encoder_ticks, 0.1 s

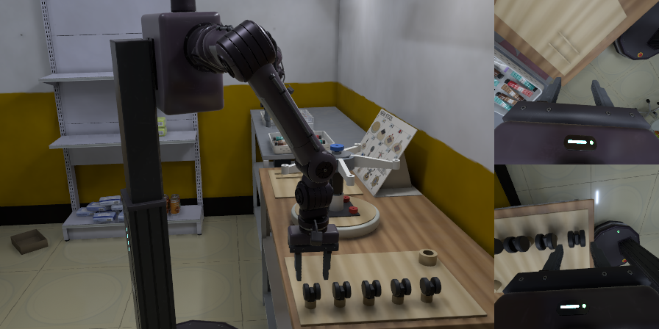R joints 59 101 -117 104 -31 -3 -162, 193 -507 104, 2 5 -100, -94 34 0, 53. L joints 103 55 -126 78 -66 12 -135, 520 417 252, 0 0 -100, -93 -37 0, 59. Torso joints 855. Base. Camera -298 -1377 693, 34 89 -30, 93 -37 -3
2716,3198,721,3229,1690,2011,200,53,3215,2677,613,2932,1298,2186,508,59,855,0,0,2048

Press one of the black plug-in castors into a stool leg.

2716,3195,722,3229,1689,2010,202,53,3215,2677,613,2932,1298,2186,508,59,855,0,0,2048
